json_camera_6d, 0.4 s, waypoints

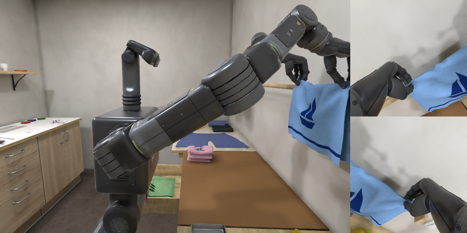R 477 -92 581, 31 94 15, 95 -29 -11, 1, tips 15 39 122, 20 54 125, 4 57 125, -12 56 121, -28 54 110. L 493 -136 830, 30 94 15, -95 29 11, 2, tips 16 -39 123, 21 -56 125, 4 -56 125, -13 -55 121, -27 -55 109. Base. Camera 1390, -1 -98 -18
{"right": {"position": [0.477, -0.092, 0.581], "rotation": [0.056, -0.173, 0.983, 0.950, -0.293, -0.106], "gripper": 0.001, "thumb": [0.015, 0.039, 0.122], "index": [0.020, 0.054, 0.125], "middle": [0.004, 0.057, 0.125], "ring": [-0.012, 0.056, 0.121], "little": [-0.028, 0.054, 0.110]}, "left": {"position": [0.493, -0.136, 0.830], "rotation": [-0.058, 0.175, -0.983, -0.952, 0.288, 0.108], "gripper": 0.002, "thumb": [0.016, -0.039, 0.123], "index": [0.021, -0.056, 0.125], "middle": [0.004, -0.056, 0.125], "ring": [-0.013, -0.055, 0.121], "little": [-0.027, -0.055, 0.109]}, "base": [0.000, 0.000, 0.000]}

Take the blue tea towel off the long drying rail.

{"right": {"position": [0.475, -0.096, 0.580], "rotation": [0.056, -0.173, 0.983, 0.950, -0.293, -0.106], "gripper": 0.000, "thumb": [0.016, 0.045, 0.121], "index": [0.020, 0.051, 0.124], "middle": [0.004, 0.053, 0.124], "ring": [-0.013, 0.057, 0.122], "little": [-0.028, 0.053, 0.110]}, "left": {"position": [0.493, -0.140, 0.829], "rotation": [-0.059, 0.175, -0.983, -0.951, 0.289, 0.108], "gripper": 0.000, "thumb": [0.016, -0.045, 0.121], "index": [0.021, -0.050, 0.123], "middle": [0.004, -0.054, 0.124], "ring": [-0.013, -0.055, 0.121], "little": [-0.028, -0.053, 0.109]}, "base": [0.000, 0.000, -0.001]}
